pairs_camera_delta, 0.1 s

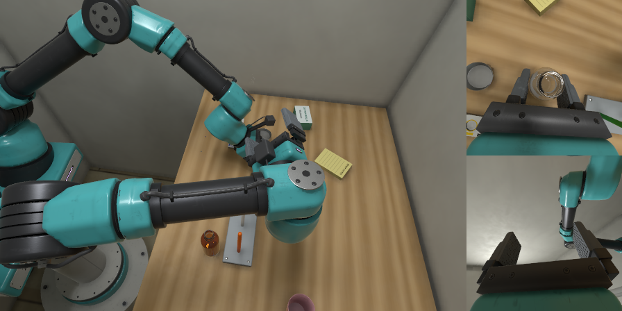R 78 -50 578, -10 -77 63, -66 53 53, 94. L 101 -5 890, 70 47 54, -7 80 -60, 48. Camera 780, 1 -60 -80

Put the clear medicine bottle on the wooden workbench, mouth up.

R: position x=+0 y=+0 z=+0 rotation rx=+0.0 ry=-0.1 rz=-0.1 | L: position x=+0 y=+5 z=+5 grip=-10
